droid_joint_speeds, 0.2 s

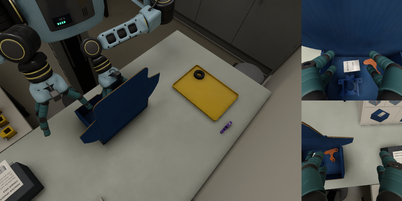R joints 109 57 -90 116 -95 88 -35, 498 -208 234, 41 -2 -91, 7 -100 5, 112, tips 19 -66 131, 19 66 131, -19 66 131, -19 -66 131. L joints 90 13 -97 109 -133 94 15, 488 -12 116, 66 9 -74, 14 -99 0, 70, tips 19 43 131, 19 -43 131, -19 -43 131, -19 43 131. Torso joints 613. Base. Camera 820 -186 739, -37 35 -86, 61 79 6

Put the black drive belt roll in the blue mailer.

[0.00, 0.00, 0.00, 0.01, 0.00, 0.00, 0.00, 0.00, 0.000, 0.000, 0.000, 0.000, 0.000, 0.000, 0.000, 0.000, 0.000, 0.000, 0.000, 0.000, 0.01, 0.22, 0.04, 0.21, 0.10, -0.02, -0.05, 0.38, 0.000, -0.008, 0.000, 0.000, 0.011, 0.000, 0.000, 0.008, 0.000, 0.000, -0.007, 0.000, 0.000, 0.000, 0.000, 0.00]
